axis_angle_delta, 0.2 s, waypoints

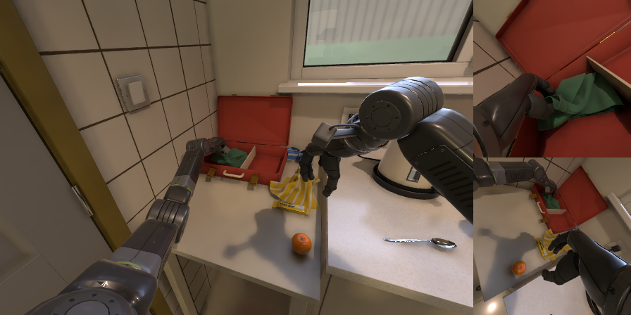R 489 181 1053, -1 0 -100, 49 87 0, 46, tips 15 17 124, 24 77 125, 6 78 125, -10 40 66, -21 39 60. L 655 684 892, 42 19 -89, -81 -37 -46, 1, tips 16 -41 123, 23 -58 125, 6 -57 124, -10 -43 56, -22 -42 51. Base. Head 42 25. Camera 117 66 1337, 62 61 -50, 67 -74 -7

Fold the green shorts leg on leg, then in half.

right position: 0.0 0.0 0.0; gripper: 4.6; thumb: 0.0 0.0 0.0; index: 0.0 0.0 0.0; middle: 0.0 0.0 0.0; little: 0.0 0.0 0.0
left position: 0.0 0.0 -0.1; rotation: -0.04 1.00 0.02 0.4; gripper: 0.0; thumb: 0.1 -1.5 -0.6; index: -0.2 0.9 -0.4; middle: -0.1 0.7 -0.4; ring: 0.0 0.0 0.0; little: 0.0 0.0 0.0
base: 0.0 0.0 0.0
